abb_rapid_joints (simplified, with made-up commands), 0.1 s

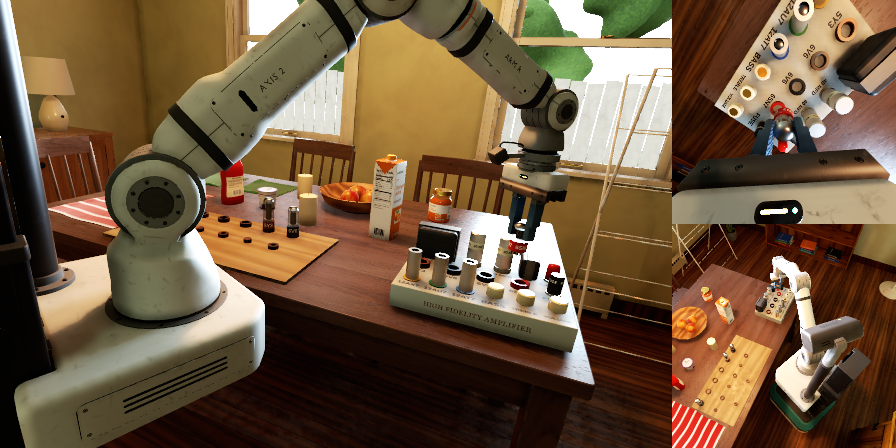R joints 24 40 79 0 60 -3, 634 -255 164, 0 0 -100, 36 93 0, 28. Torso joints 437. Base. Camera -117 -536 400, 65 69 -32, 74 -67 6
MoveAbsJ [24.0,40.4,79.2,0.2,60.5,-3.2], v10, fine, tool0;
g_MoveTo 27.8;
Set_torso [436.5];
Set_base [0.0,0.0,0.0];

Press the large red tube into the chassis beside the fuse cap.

MoveAbsJ [25.1,43.4,77.8,0.0,58.6,-4.2], v300, fine, tool0;
g_MoveTo 0.2;
Set_base [0.2,0.1,0.0];
